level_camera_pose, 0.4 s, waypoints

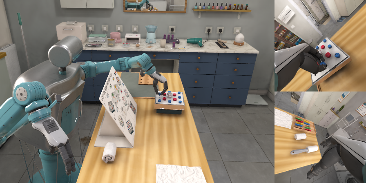R -229 515 573, 0 100 0, 71 0 -71, 96, tips 15 -12 123, 21 106 124, 4 106 125. L 144 652 1318, 0 100 0, -100 0 8, 10, tips 16 -35 124, 24 -60 125, 6 -61 125. Base. Camera 1588, 0 44 90, 100 -1 0
R443629393500600500571500429096t500500500i500500500m500500500 L536663580500600500400500508010t500500500i500500500m500500500 B500500500

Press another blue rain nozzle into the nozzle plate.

L536667580500600500400500508000t499490497i499503499m499507497
